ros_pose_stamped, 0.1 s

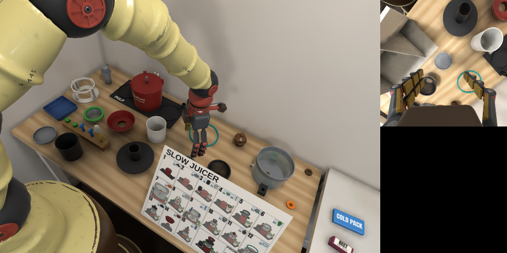R 512 -245 184, -1 1 -100, 78 62 0, 108. Base. Camera 8 -369 904, 61 17 -78, 37 -92 9
pose: {position: {x: 0.5118, y: -0.2450, z: 0.1838}, orientation: {x: -0.435, y: -0.900, z: -0.003, w: 0.008}}
gripper: {position: 0.1082}
base: {forward: 0.0000, left: 0.0000, turn_left: 0.000}

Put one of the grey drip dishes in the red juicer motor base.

pose: {position: {x: 0.5121, y: -0.2446, z: 0.1400}, orientation: {x: -0.437, y: -0.900, z: -0.002, w: 0.004}}
base: {forward: 0.0002, left: 0.0001, turn_left: 0.000}
